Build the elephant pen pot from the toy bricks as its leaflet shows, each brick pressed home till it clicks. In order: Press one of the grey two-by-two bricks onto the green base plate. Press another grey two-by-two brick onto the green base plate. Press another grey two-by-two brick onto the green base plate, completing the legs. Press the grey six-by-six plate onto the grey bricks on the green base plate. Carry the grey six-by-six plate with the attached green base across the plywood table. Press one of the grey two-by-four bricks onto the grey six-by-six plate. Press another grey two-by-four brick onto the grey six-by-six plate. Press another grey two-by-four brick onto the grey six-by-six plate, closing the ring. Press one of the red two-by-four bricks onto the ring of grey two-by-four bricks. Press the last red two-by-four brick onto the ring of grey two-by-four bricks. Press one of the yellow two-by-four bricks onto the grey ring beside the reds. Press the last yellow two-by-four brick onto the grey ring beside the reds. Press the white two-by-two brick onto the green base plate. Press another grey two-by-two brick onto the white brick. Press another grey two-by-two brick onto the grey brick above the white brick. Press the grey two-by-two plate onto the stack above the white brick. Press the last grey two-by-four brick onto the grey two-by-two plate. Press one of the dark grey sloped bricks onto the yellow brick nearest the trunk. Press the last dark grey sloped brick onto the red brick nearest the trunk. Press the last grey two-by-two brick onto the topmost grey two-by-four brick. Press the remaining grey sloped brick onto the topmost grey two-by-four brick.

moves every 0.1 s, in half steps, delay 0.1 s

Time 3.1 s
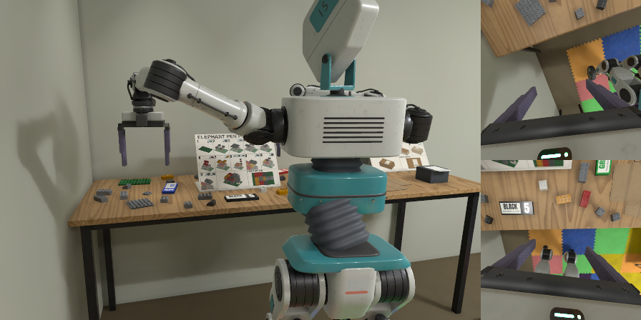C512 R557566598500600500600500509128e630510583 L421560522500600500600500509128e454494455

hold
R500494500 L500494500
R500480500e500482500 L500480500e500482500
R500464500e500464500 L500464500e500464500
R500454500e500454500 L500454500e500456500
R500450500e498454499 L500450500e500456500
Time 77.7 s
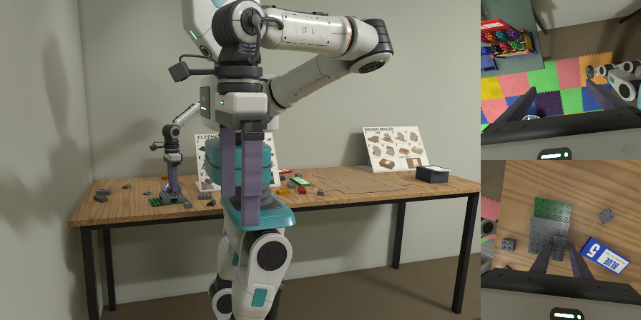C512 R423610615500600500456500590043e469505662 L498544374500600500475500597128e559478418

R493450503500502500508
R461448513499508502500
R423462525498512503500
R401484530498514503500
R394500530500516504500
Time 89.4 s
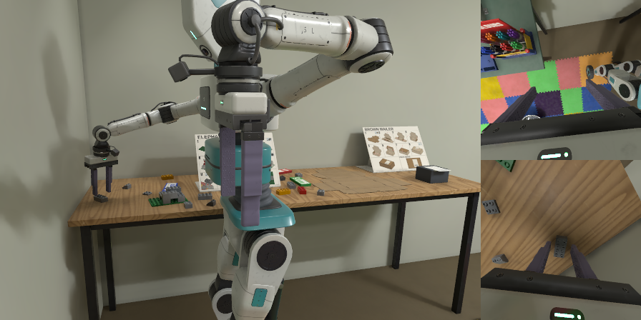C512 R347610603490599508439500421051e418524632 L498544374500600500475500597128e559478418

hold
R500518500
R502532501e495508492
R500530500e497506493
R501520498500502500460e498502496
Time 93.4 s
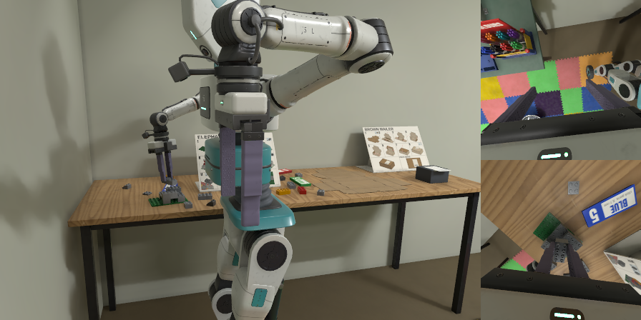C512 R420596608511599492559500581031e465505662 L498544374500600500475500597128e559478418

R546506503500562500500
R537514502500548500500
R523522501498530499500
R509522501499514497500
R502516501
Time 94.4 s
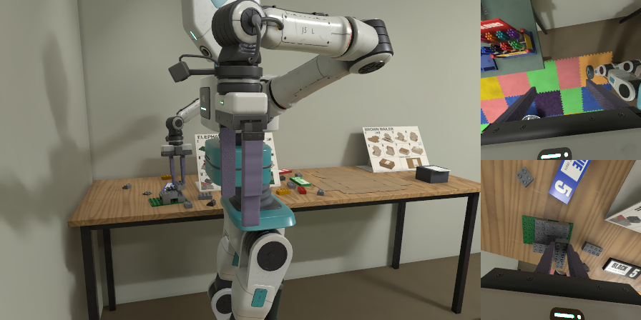C512 R431601608506599488591500541031e476500663 L498544374500600500475500597128e559478418

R502522501498500499500
R502538501497502498500
R499530502
R496514502
R499508502
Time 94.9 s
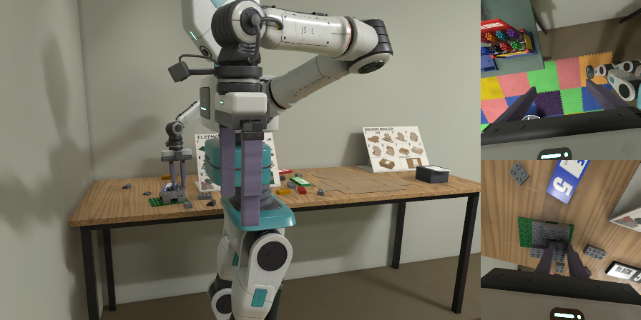C512 R431607608507599486591500541031e473501663 L498544374500600500475500597128e559478418

R499506502
R499506502
hold
R500512500
R500520500503500502500
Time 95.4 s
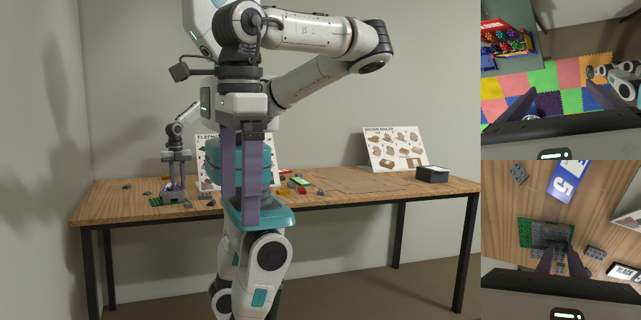C512 R431607608507599485591500541031e473501663 L498544374500600500475500597128e559478418

R500526500505500503500
R500528500
R500524500502500501500
hold
hold
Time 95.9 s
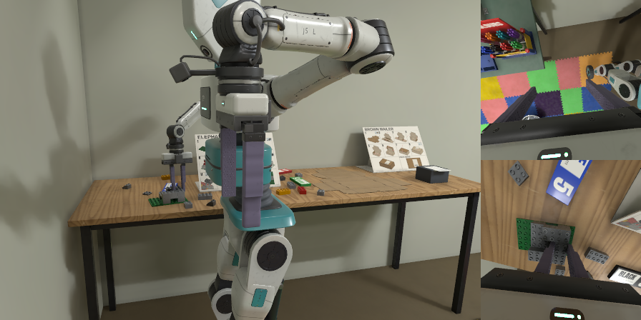C512 R431610608504599488591501541032e471502662 L498545374500600500475500597128e559478418

R501510498498500496500
R501504498493500496512
R501502498
hold
hold
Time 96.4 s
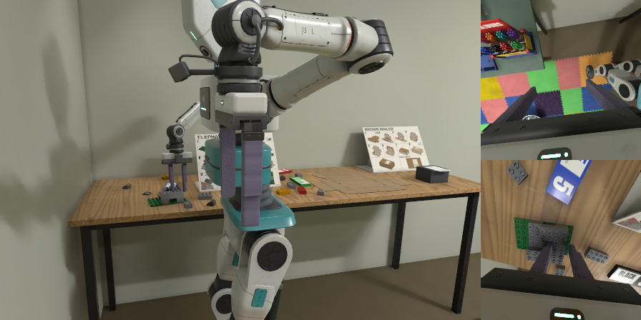C512 R431610608505599486591501541043e472502662 L498544374500600500475500597128e559478418

R501498498
R501476498
R502452504501498498508
R511450531504488500500e554482501
R520462558507476504500e570472497
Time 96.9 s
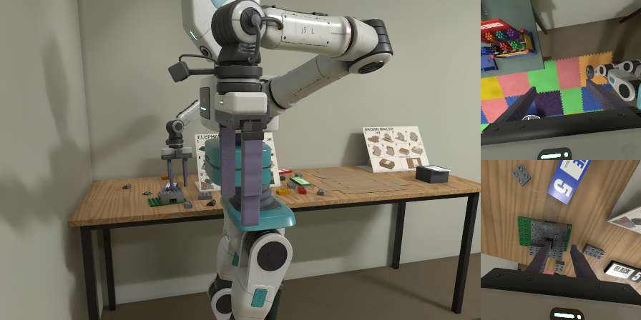C512 R432603609506599487590500543051e475500663 L498544374500600500475500597128e559478418

R525476573507470507500
R526486571508470505500
R514494545505480503500
R505498515
R501502503
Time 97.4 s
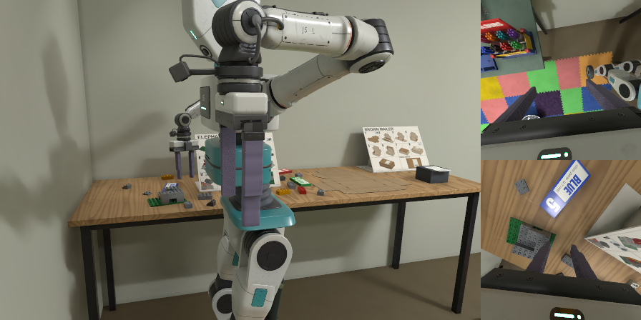C512 R437598625503600493579502562051e491492660 L498544374500600500475500597128e559478418

hold
B499500500
B490500499
B475500498
R504498500500500500500 B461500497
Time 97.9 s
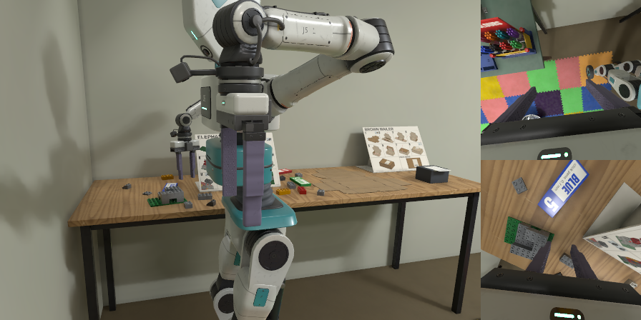C512 R439598625504600493579501561051e492492661 L500545375500600500475500597128e560478418

B452500497
B451500497
B459500497
B473500498
B490500498
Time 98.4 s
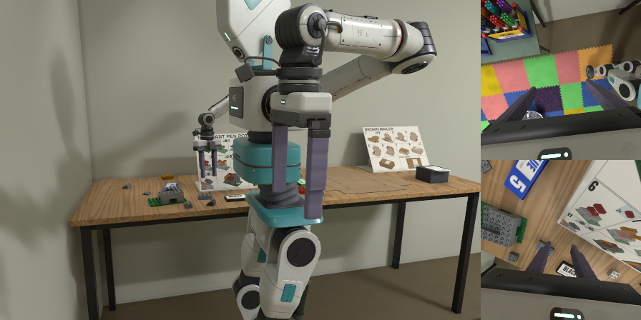C512 R464598632504600493580501560051e516492667 L522544381500600500476500597128e582478424

B500500493
B503500483
B501500471
L502498501 B500500460
R502500501 L499500502 B500500450
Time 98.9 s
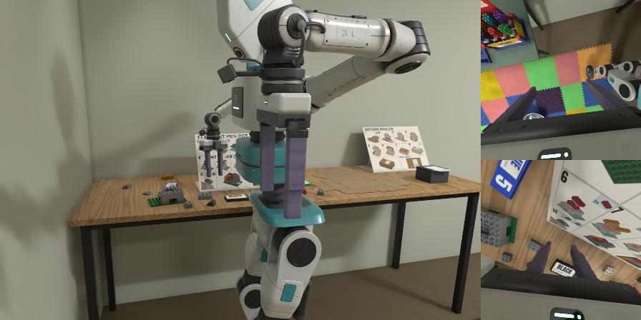C512 R471598636504600493583501555051e525492668 L512544382500600500482500598128e578478422

B500500441
R502502501 L497500501 B499500434
B499500429
R502500501 L500500500 B500500426
B500500424
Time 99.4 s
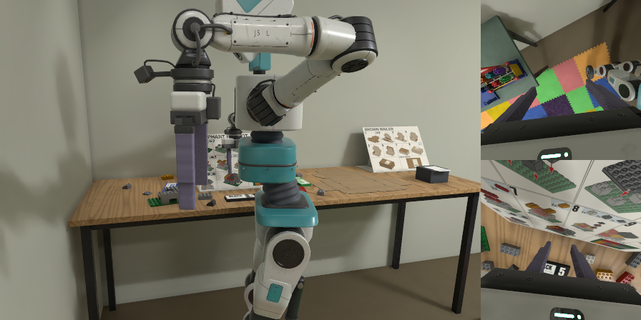C512 R498598648502600492594501533051e556492666 L475544392500600500507500600128e550478414

B500500423
B500500425
B500500428
B500500433
B500500440
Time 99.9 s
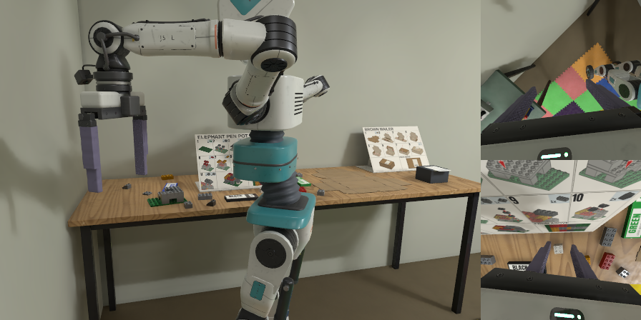C512 R531598654499600492600501505051e592492653 L436544414500600500535500594128e514478414

B500500448
B500500458
L501500498 B500500468
R497500501 B500500479
L501500498 B500500490
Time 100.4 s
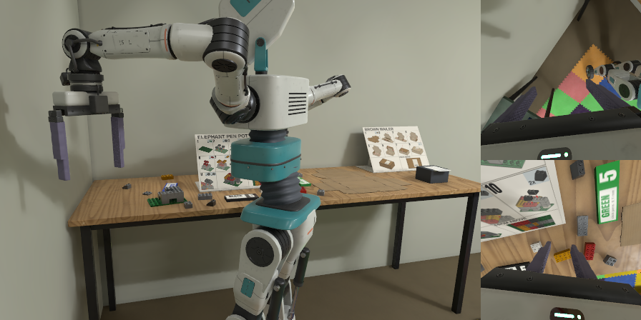C512 R550598652498600492599501488051e613492640 L417544431500600500550500587128e492478419

L501500498
L501500498
hold
hold
R526512512503490499500
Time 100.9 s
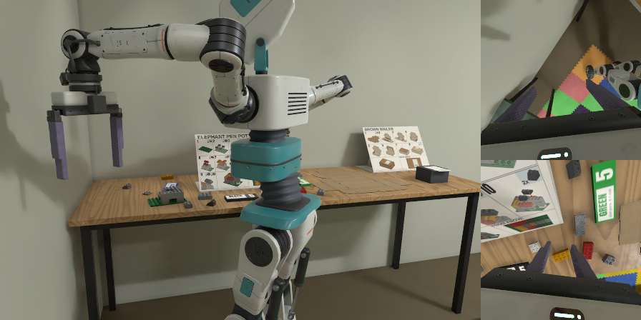C512 R551598652498600492599501488051e614492639 L416544432500600500551500586128e490478420

R551526525507478500500
R563538531510472499500
R563546531510472499500
R545540522506480499500
R526528512504490498500
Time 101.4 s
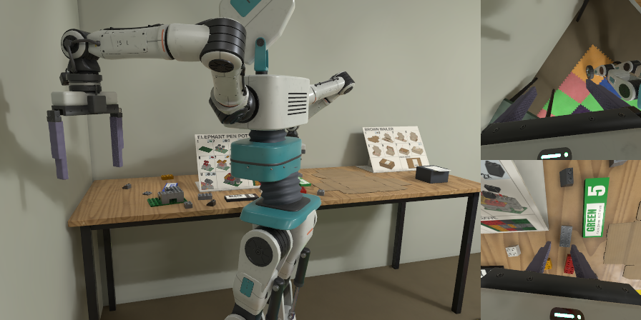C512 R563606658499600498600501506051e615489636 L416544432500600500551500586128e490478420

R508514505503496499500
R502504501
hold
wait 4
R497500501
hold
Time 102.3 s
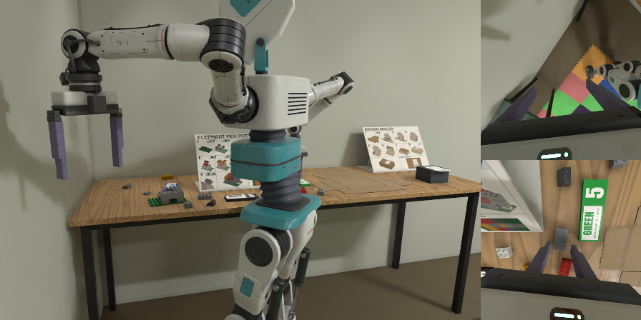C512 R567610660500600500599500511051e615489637 L416544432500600500551500586128e490478420

hold
hold
R499518497e496514510
R499534497e494522517
R498532499
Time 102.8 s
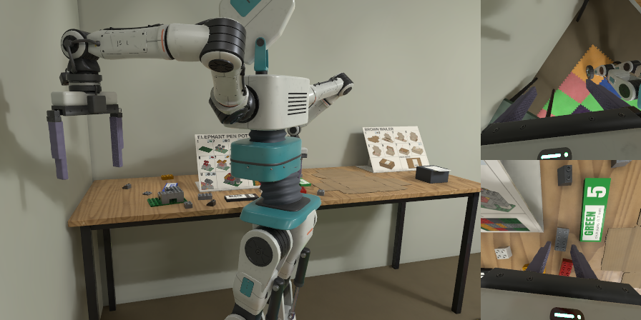C512 R566611660500600500599500511051e614490638 L416544432500600500551500586128e490478420

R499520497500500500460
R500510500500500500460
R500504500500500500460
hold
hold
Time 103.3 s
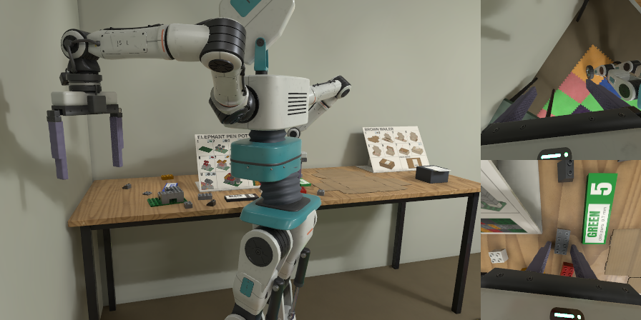C512 R566617660500600500599500511040e613493641 L416544432500600500551500586128e490478420

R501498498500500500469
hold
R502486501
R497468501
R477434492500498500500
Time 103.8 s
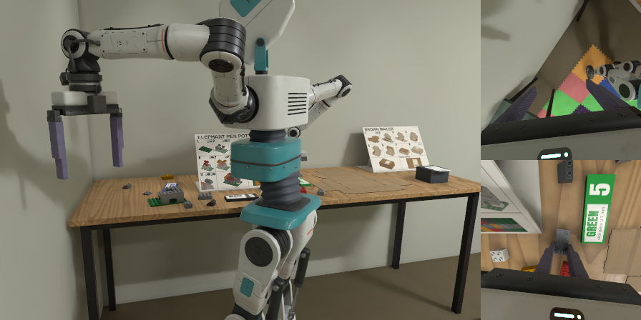C512 R566614660500600500599500511031e613492640 L416544432500600500551500586128e490478420

R454408483
R430418472498496499500e503500495
R411446465498494499500e487526532
R393476460500494500500
R383494457500494500500
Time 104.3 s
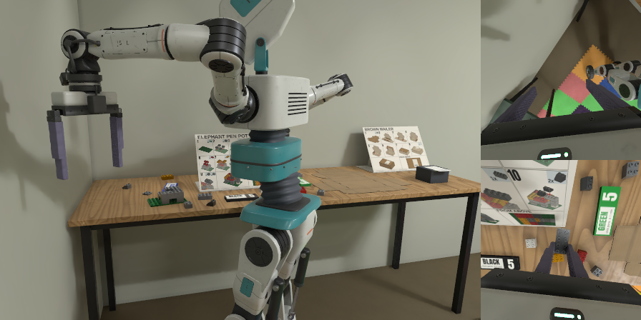C512 R549596653500600500599499515031e614491639 L416544432500600500551500586128e490478420

R380500455499492502500
R381500456499492502500
R381498456500492500500
R380498457500494500500
R380500455501494503500
